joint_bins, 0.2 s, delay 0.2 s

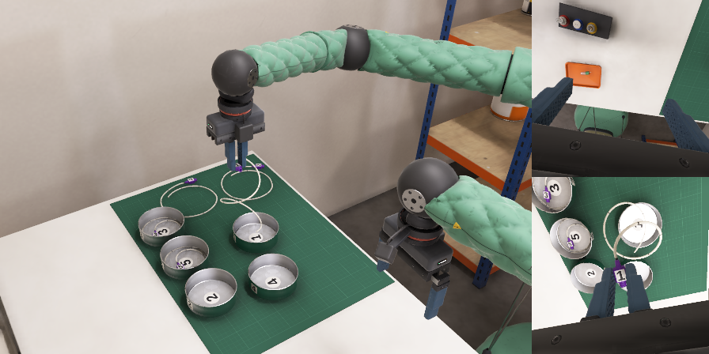R joints 91 54 -76 84 89 -104 -61, 867 -452 249, 0 0 -100, -100 -2 0, 14. L joints 96 26 -84 97 95 -98 71, 776 -14 235, 0 0 -100, 0 -100 0, 110. Torso joints 580. Camera 1314 444 953, -40 -70 -60, -87 49 1

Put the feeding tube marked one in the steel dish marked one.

125 131 121 133 128 137 130 23 128 128 128 128 128 128 128 255 126
